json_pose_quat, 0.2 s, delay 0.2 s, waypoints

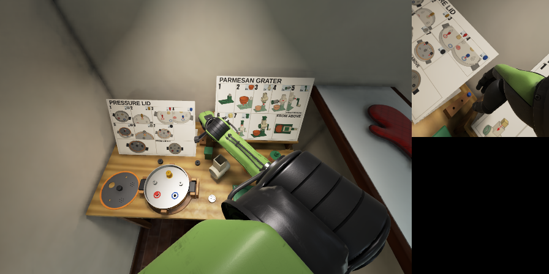R 498 -337 172, 20 -18 -96, 93 -29 24, 32, tips 15 24 125, 24 70 126, 6 70 126, -10 40 66. Base. Head -37 54. Camera 110 -43 772, 46 -35 -81, -60 -80 0
{"arm": {"position": [0.498, -0.337, 0.172], "rotation": [0.131, 0.801, 0.583, 0.027], "gripper": 0.032, "thumb": [0.015, 0.024, 0.125], "index": [0.024, 0.070, 0.126], "middle": [0.006, 0.070, 0.126], "ring": [-0.010, 0.040, 0.066]}, "base": [0.000, 0.000, 0.000], "head": [-0.650, 0.950]}

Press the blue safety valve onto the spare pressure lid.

{"arm": {"position": [0.530, -0.361, 0.152], "rotation": [0.116, 0.816, 0.567, 0.006], "thumb": [0.015, 0.023, 0.125], "index": [0.023, 0.071, 0.126], "middle": [0.006, 0.069, 0.126], "ring": [-0.010, 0.041, 0.066]}}
